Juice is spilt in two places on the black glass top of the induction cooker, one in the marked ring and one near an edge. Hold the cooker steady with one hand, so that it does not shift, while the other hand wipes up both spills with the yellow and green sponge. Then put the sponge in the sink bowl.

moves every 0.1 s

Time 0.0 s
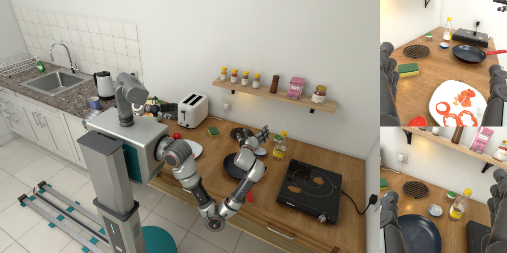C535 R578686504537507593587461468126t500425645i523574647m500574647r477574647e527757431 L470709598598507481481496402126t500576645i523426647m500426647r477426647e347748581

hold
R500498500 L500498500
R500492500e500492500 L500492500e500492500
R500484500e499484500 L500484500e500484499
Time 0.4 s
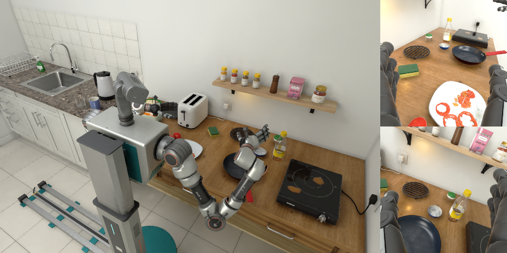C535 R579683504537507593587462468126t500425645i523574647m500574647r477574647e528755430 L470707598598507481481496402126t500576645i523426647m500426647r477426647e347747581

R500478500e500478500 L500478500e500478500
R500474499e505475499 L500474500e500476503
R500474500e505476499 L500474500e500477503
R500478500e501479500 L500479500e500479500
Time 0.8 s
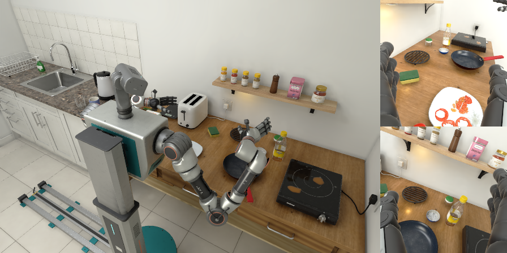C535 R578672504537507593587462468126t500425645i523574647m500574647r477574647e529745430 L470696598598507481481496402126t500576645i523426647m500426647r477426647e347737582

R500480500e499480500 L500480500e500480499
R500480500e499480500 L500479500e500480500
R500480500e499480500 L500480500e500480500
R500480500e499480500 L500480500e500480500
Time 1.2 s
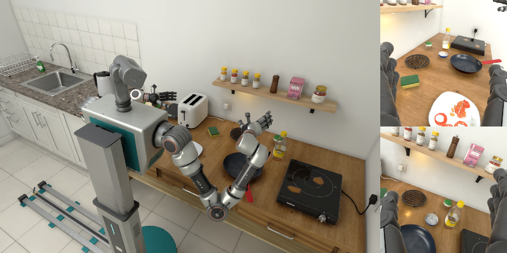C535 R578663504537507593587462468126t500425645i523574647m500574647r477574647e529736430 L470687598598507481481496402126t500576645i523426647m500426647r477426647e348728582

R500482500e497481501 L500482500e499481498
R500488500e493486502 L500488500e499485496
hold
hold
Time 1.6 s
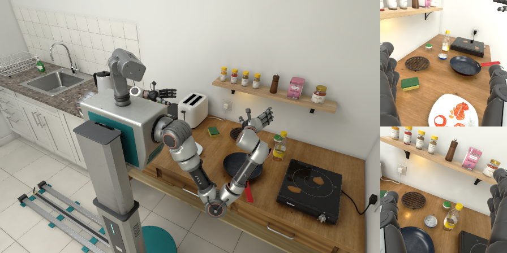C535 R578659504537507593587462468126t500425645i523574647m500574647r477574647e527730431 L470683598598507481481496402126t500576645i523426647m500426647r477426647e347722581

hold
hold
hold
B500499500
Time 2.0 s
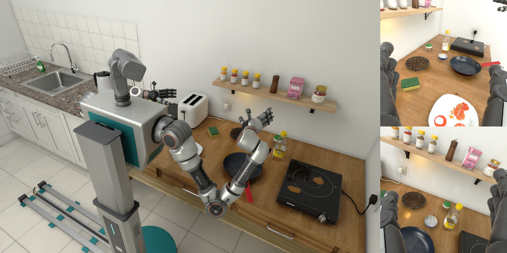C535 R579659504537507593587462468126t500425645i523574647m500574647r477574647e527730431 L470683598598507481481496402126t500576645i523426647m500426647r477426647e347722581

B500494500
B500486499
B500476499
B500467499
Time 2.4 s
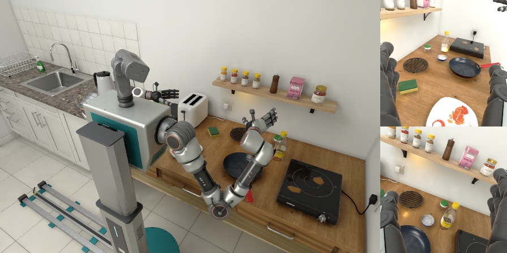C535 R584659501537507592586461468126t500425645i523574647m500574647r477574647e532730428 L476683594598507481481496402126t500576645i523426647m500426647r477426647e352722578

B500459499
B500452498
B500446497
B500441497
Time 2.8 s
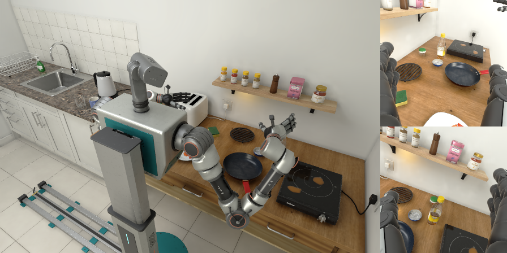C535 R603659488538507592586461467126t500425645i523574647m500574647r477574647e549730416 L495683583598507480480496402126t500576645i523426647m500426647r477426647e370722568

B501437498
B501433498
B500431497
B501431497
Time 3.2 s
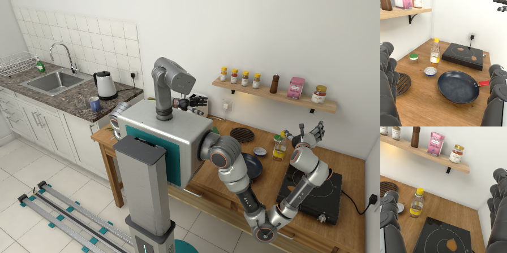C535 R629659471539507592586462467126t500425645i523574647m500574647r477574647e573730401 L522683567598507479479496402126t500576645i523426647m500426647r477426647e396722554

B501432497
B501433497
B501436498
B501441498
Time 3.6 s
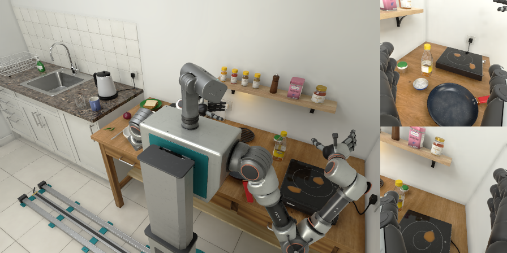C535 R654659455539507592586462466126t500425645i523574647m500574647r477574647e598730385 L548683551597507479479496402126t500576645i523426647m500426647r477426647e422722539

B502446498
B501452498
B500459498
B501467498
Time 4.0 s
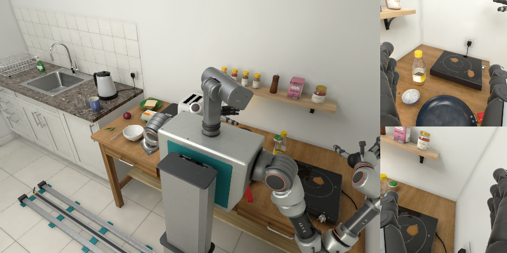C535 R672659444540507591586462466126t500425645i523574647m500574647r477574647e616730373 L566683541597507478478496402126t500576645i523426647m500426647r477426647e441722528

B501476499
B501485500
B500493500
hold
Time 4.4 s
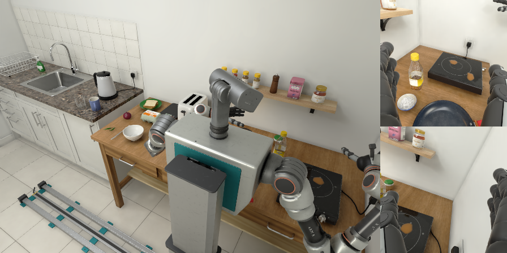C535 R677660441540507591586462466126t500425645i523574647m500574647r477574647e622730369 L571683538597507478478496403126t500576645i523426647m500426647r477426647e448722525

hold
hold
hold
hold
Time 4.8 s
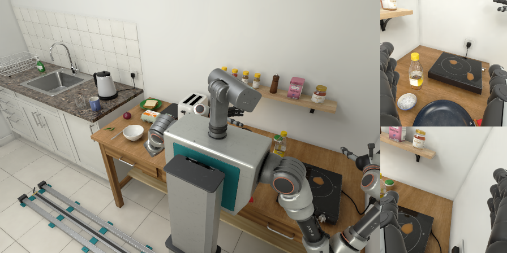C535 R676659441540507591586462465126t500425645i523574647m500574647r477574647e622730369 L570683538597507478478496403126t500576645i523426647m500426647r477426647e447722525

hold
hold
hold
hold
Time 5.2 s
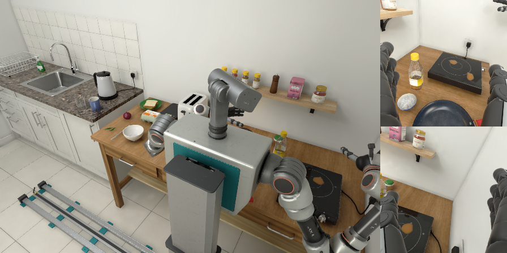C535 R676659441540507591586462465126t500425645i523574647m500574647r477574647e622730369 L570683538597507478478496403126t500576645i523426647m500426647r477426647e447722525

R500501502 L500501502500499501500t500498500i500502500m500502500r500502500
R498501503 L499502504499497501500t500492500i500508500m500508500r500508500
R496501506499499501500 L496504506498494502500t500488500i500512500m500512500r500512500
R494502509498498502500 L495507510498492503500t500489500i500511500m500511500r500511500
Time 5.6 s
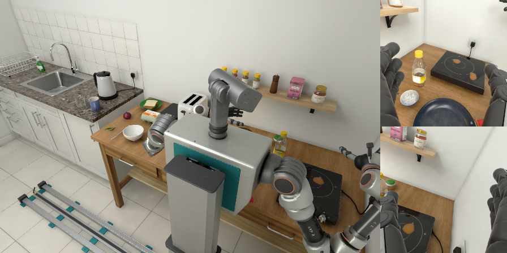C535 R675660443539508592586462467126t500425645i523574647m500574647r477574647e623730369 L569684540598509484484494401113t500567645i523436647m500436647r477436647e445721525

R493503512497498502500 L494509514497489505500t500491500i500505500m500505500r500505500
R492504515497498502500 L493511516496487506500i500504500m500504500r500504500
R489504519497498503500 L492512517496486506500t500502501i500501500m500501500r500501500
R487505521497497504500 L492512518496485506500t500492502i500507501m500507501r500507501
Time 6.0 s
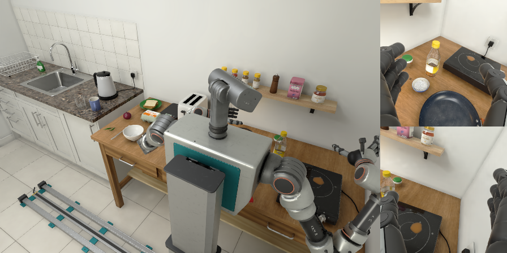C535 R671662450536514592589464471126t500425645i523574647m500574647r477574647e625729369 L566689548599517502504488401105t500563646i523440647m500440647r477440647e438717526

R486505524496496504500 L492512518495484506500t500500499i500502500m500502500r500502500
R486506526495496504500 L492512519495485507500t500498499i500501500m500501500r500501500
R485507526495497504500e515493509 L492512519496485507500t500488500i500506500m500506500r500506500
R485507526496496504500 L492512519496485507500t500501499i500499499m500499499r500499499
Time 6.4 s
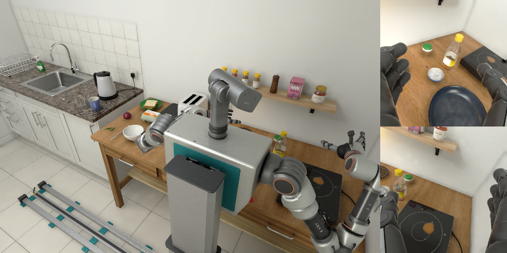C535 R664665461530522593592468478126t500425645i523574647m500574647r477574647e631726371 L563695556594527523528483406094t500556646i523445647m500445647r477445647e435716526

R484506527496496505500 L492512519495484507500t500495500i500502500m500502500r500502500
R484506527495496505500 L493512519495484507500t500505499i500497500m500497500r500497500
R484507526495496504500 L493512519496484507500i500498500m500498500r500498500
R484508526495496504500e514493516 L493512519496485507500
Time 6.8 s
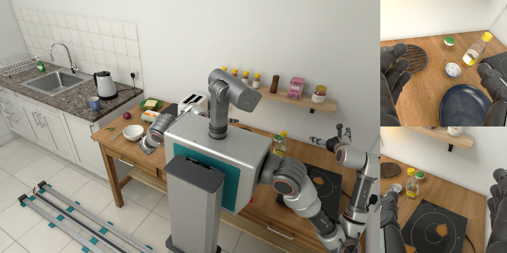C535 R657668473523530592595473485126t500425645i523574647m500574647r477574647e638722376 L559701565583538542551481416098t500558645i523443647m500443647r477443647e439719525

R483508525495496504500 L493512519496485507500
R482507525496496504500 L493513519495484507500
R482508524496496504500 L493513518495484507500
R482509523496497504500 L494514518496485507500
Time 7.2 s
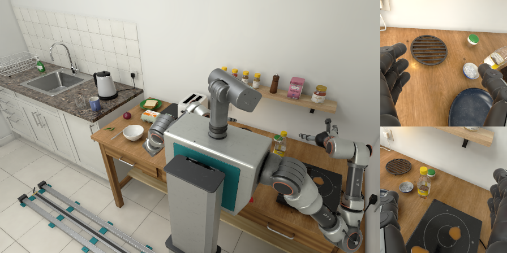C535 R649672484516538591597478492126t500425645i523574647m500574647r477574647e643719384 L556707574567549556570481432099t500560645i523442647m500442647r477442647e446721525

R480510523496497504500e505499523 L495515518496485507500e522507500
R479510523496496504500e502501525 L495516518496484506500
R479510522496496504500e501501524 L496517518495484506500
R479510521496497504500e500500523 L497517518495485507500e516493512
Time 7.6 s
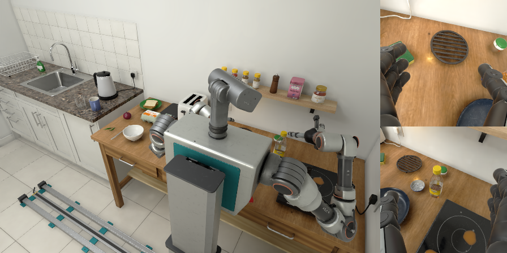C535 R640676494509544589599484498126t500425645i523574647m500574647r477574647e645719394 L554714582548558566586484451099t500560645i523442647m500442647r477442647e455724525

R479510521496497504500e499501524 L497517517495485507500e502472532
R479510522496497504500e498502525 L496517518496485507500e495458542
R478511522496496504500e496502525 L494518520496485507500e501460537
R479511522496496504500e495502524 L494517520495485507500e509467528
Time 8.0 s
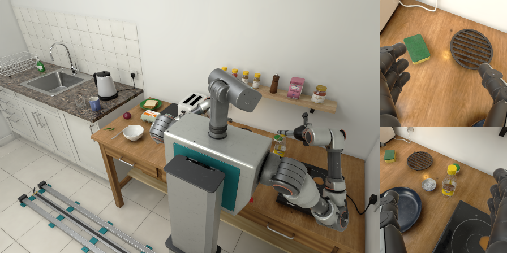C535 R630681504502550587599490503126t500425645i523574647m500574647r477574647e644720405 L551722590526566571596491473099t500560645i523442647m500442647r477442647e456710539

R480510521496497504500e493502524 L495517519495485506500e515474522
R480510521497497504500e492502523 L496517518495485506500e519480517
R480510519497497503500e492502521 L496517518495485507500e522484513
R482509518497497503500e492501519 L496517519495485507500e524487510
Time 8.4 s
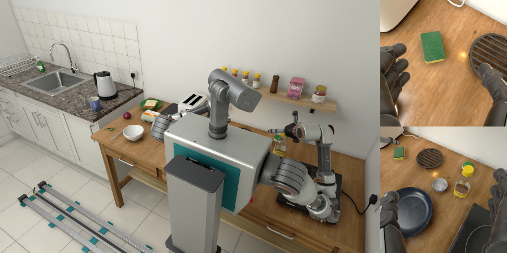C535 R622685512496554584600495508126t500425645i523574647m500574647r477574647e641721415 L549730599503572569600500496099t500560645i523442647m500442647r477442647e463701547

R485507516497498503500e493501517 L496517519495485506500e524489508
R487506513497498503500e494501514 L496516517495486506500e524490506
R489505510498498502500e495501511 L497513514496488505500e521489506
R492504508499499501500e496501508 L498510511497491504500e516488506
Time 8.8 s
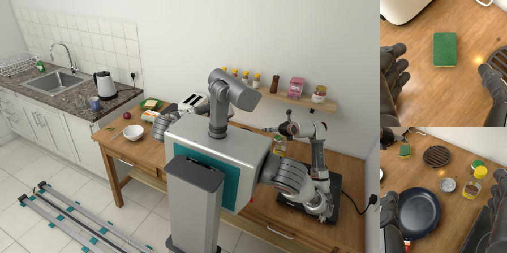C535 R616688518492557582599499511126t500425645i523574647m500574647r477574647e638721421 L547736606484576563598508516099t500560645i523442647m500442647r477442647e473696550

R494503505499499501500e497501505 L498507507498494503500e511490505
R497501503 L498504505499496501500e507493503
Le503496502
L500500500500500500500
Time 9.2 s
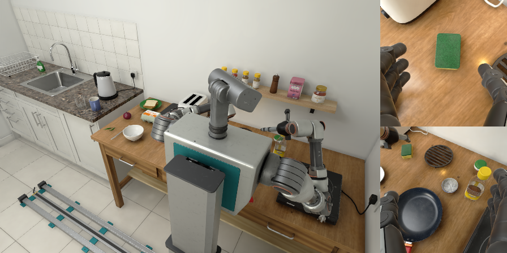C535 R615689519491558581599500511126t500425645i523574647m500574647r477574647e637721423 L546738608479576561597510520099t500560645i523442647m500442647r477442647e477692551

hold
R500500500
L500501501t500496500i500502500m500502500r500502500
L500505504t500493500i500504500m500504500r500504500
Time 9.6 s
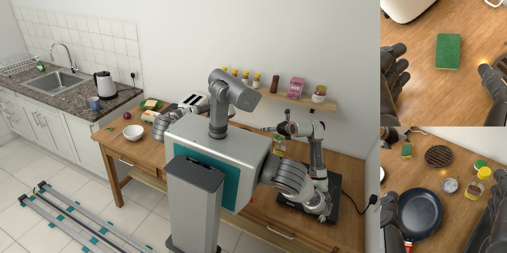C535 R615689519491557581599500511126t500425645i523574647m500574647r477574647e637721423 L546738608479576561597510520097t500558645i523443647m500443647r477443647e477692551

L499510507500500501500t500494500i500504500m500504500r500504500e503497501
L498519513t500497500i500504500m500504500r500504500e505493503
L498527519500500501500t500499500i500504500m500504500r500504500e508490504
L497532522499501501500t500499500i500504500m500504500r500504500e511490504
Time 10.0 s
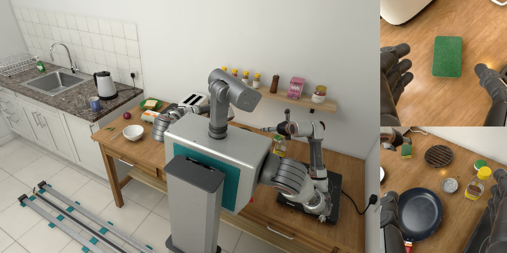C535 R615689519491557581599500511126t500425645i523574647m500574647r477574647e637721423 L545748614477576561597512520089t500554645i523448647m500448647r477448647e479690552

L497532522499501501500t500498500e514492502
L497530518t500499500i500501500m500501500r500501500e515494501
L498526514500500501500t500492500i500504500m500504500r500504500e515494499
L498521509t500500499i500500499m500500499r500500499e513495499
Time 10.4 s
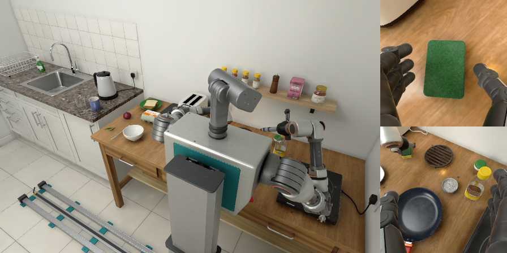C535 R615689519491558581599500511126t500425645i523574647m500574647r477574647e637721423 L544760622476576561597515520082t500551645i523451647m500451647r477451647e486687553

L499517506t500494500i500504500m500504500r500504500e510497499
L499513503t500501500i500499500m500499500r500499500e506497499
L500508502t500501500e504498499
Le501500499
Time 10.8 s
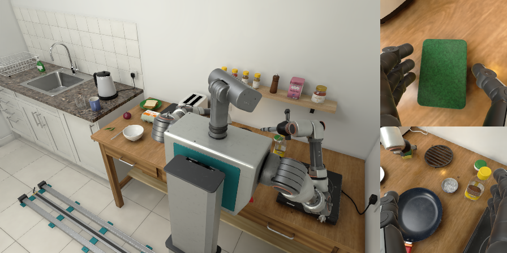C535 R615689519491557581599500511126t500425645i523574647m500574647r477574647e637721423 L544765623476576561597514520082t500551645i523451647m500451647r477451647e490686552

hold
hold
hold
Lt500494500i500506500m500506500r500506500
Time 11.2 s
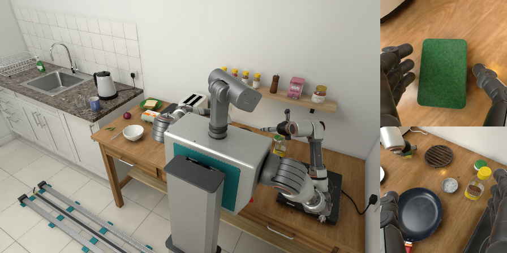C535 R615689519491557581599500511126t500425645i523574647m500574647r477574647e637721423 L544765623476576561597514520083t500551645i523451647m500451647r477451647e490686552

Lt500488500i500511500m500511500r500511500
Lt500488500i500512500m500512500r500512500
Li500512500m500512500r500512500
Lt500495500i500511500m500511500r500511500
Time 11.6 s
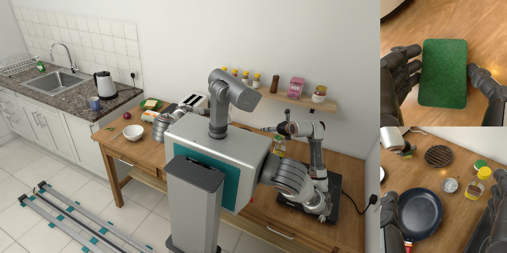C535 R615689519491557581599500511126t500425645i523574647m500574647r477574647e637721423 L544765623476576561597514520060t500541645i523464647m500463647r477463647e490686552

Lt500492500i500505500m500505500r500505500
Lt500496500i500505500m500505500r500505500
Lt500495500m500504500r500504500
Lt500495500
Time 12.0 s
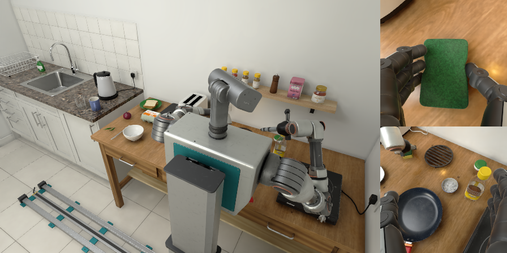C535 R615689519491557581599500511126t500425645i523574647m500574647r477574647e637721423 L544765623476576561597514520053t500539645i523469647m500467647r477467647e490686552

hold
Lt500495500
Lt500494500
Lt500495499i500503499m500503499r500503499
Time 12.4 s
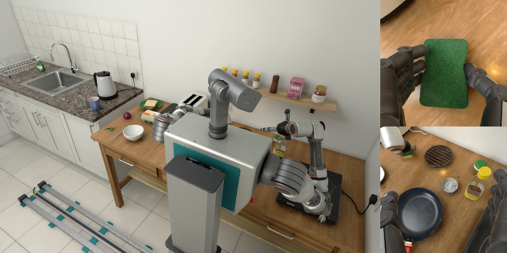C535 R615689519491557581599500511126t500425645i523574647m500574647r477574647e637721423 L544765623476576561597514520050t500536646i523470647m500468647r477467647e490686552

Lt500491498i500505499m500506499r500506499
Lt500488497i500507499m500508499r500508499
hold
Lt500490498i500504500m500507499r500507499
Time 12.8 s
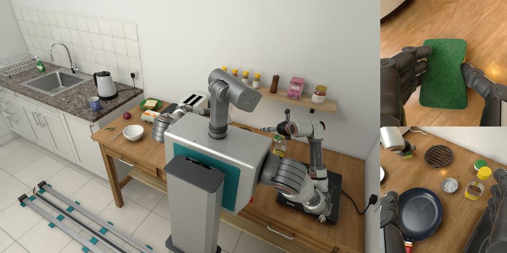C535 R615689519491557581599500511126t500425645i523574647m500574647r477574647e637721423 L544765623476576561597514520042t500531644i523476646m500471647r477470647e490686552

Lt500493499
Lt500496499m500505499
Lt500498500r500505499
Li500499500m500503499r500504499
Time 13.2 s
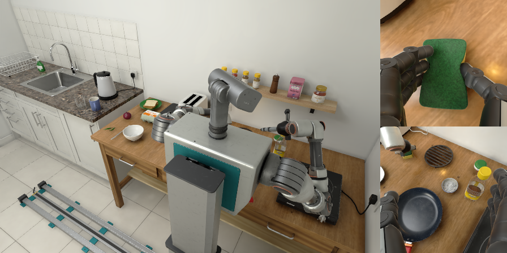C535 R615689519491557581599500511126t500425645i523574647m500574647r477574647e637721423 L544765623476576561597514520041t500531644i523478646m500472646r477471647e490686552

Lt500499501m500503500r500503500
Lt500499500i500498501
hold
Lm500503500
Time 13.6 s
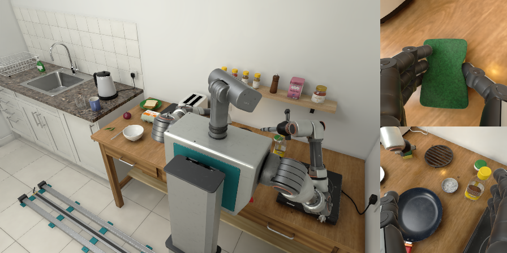C535 R615689519491557581599500511126t500425645i523574647m500574647r477574647e637721423 L544765623476576561597514520044t500533645i523476647m500471647r477470647e490686552

hold
L500500500t500497500
L500499500
L501494498
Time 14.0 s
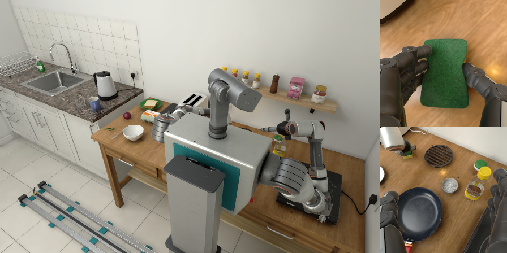C535 R615689519491557581599500511126t500425645i523574647m500574647r477574647e637721423 L544764623476576561597514520046t500534646i523475647m500471647r477470647e490686552

L502488495t500497499m500503499
L503479492
L504471488
L505468483500502500500
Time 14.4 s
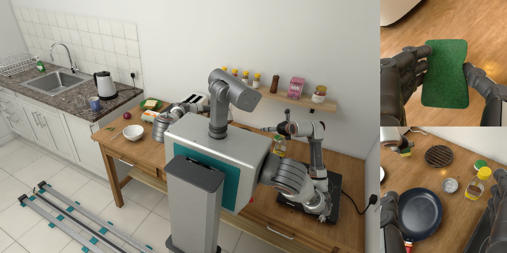C535 R615689519491557581599500511126t500425645i523574647m500574647r477574647e637721423 L545754619477576561597514519046t500535645i523476647m500471647r477470647e486682555

L505469477500505500500
L505472469500508500500
L505477461499511500500
L505482454499514500500
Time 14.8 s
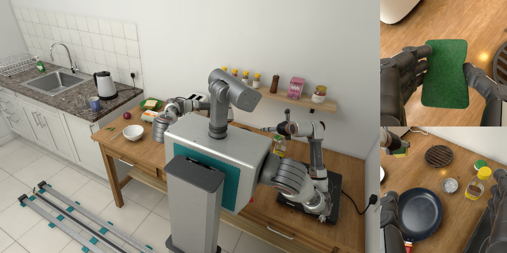C535 R615689519491557581599500512126t500425645i523574647m500574647r477574647e637721423 L548743604486576564599513505046t500535645i523476647m500471647r477470647e477677557

L505484450500516501500
L505486448500517501500
L505486448499517500500
L506486448499518500500
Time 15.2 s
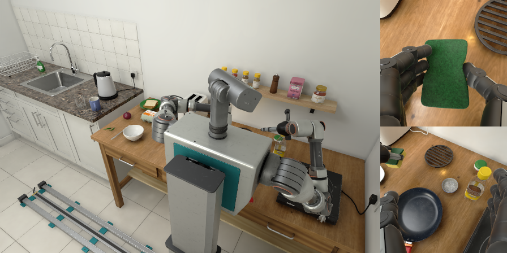C535 R615689519491557581599500512126t500425645i523574647m500574647r477574647e637721423 L550736582503576565597513480046t500535645i523476647m500471647r477470647e469674558

L505486448499518501500
L505487451500516501500
L505488457500514500500
L504491466499512500500
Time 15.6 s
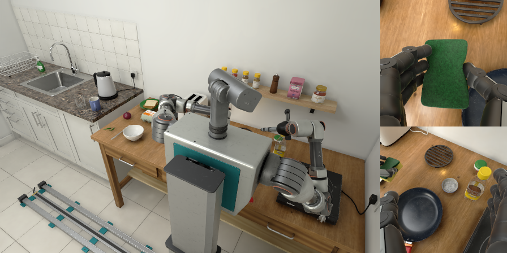C535 R615689519491557581599500511126t500425645i523574647m500574647r477574647e637721423 L552730561518575563590514458046t500535645i523476647m500471647r477470647e467672559

L502495477499508501500
L501497488500504501500
L501499495500502500500
hold
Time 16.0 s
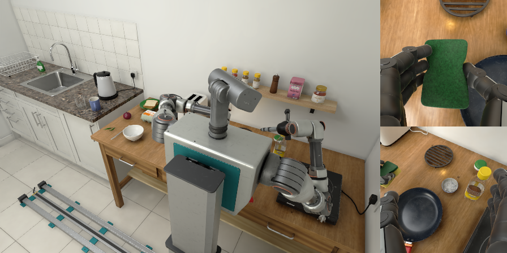C535 R615689519491557581599500511126t500425645i523574647m500574647r477574647e637721423 L553729557521576562587514453046t500535645i523476647m500471647r477470647e467671559

hold
hold
B500500497
B500501488
